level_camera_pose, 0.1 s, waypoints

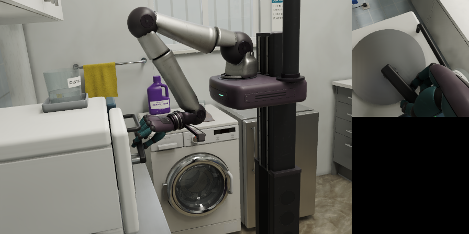R -151 356 984, -79 60 -13, -36 -63 -69, 8, tips 17 29 124, 16 60 124, 6 45 63, -10 42 56, -22 42 51. Camera 564, -2 26 96, 100 7 0
R462589496421560487464437431008t500500500i500500500m500500500r500500500l500500500

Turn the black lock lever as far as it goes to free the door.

R463585494415552492475446420000t499512497i501492497l501499501
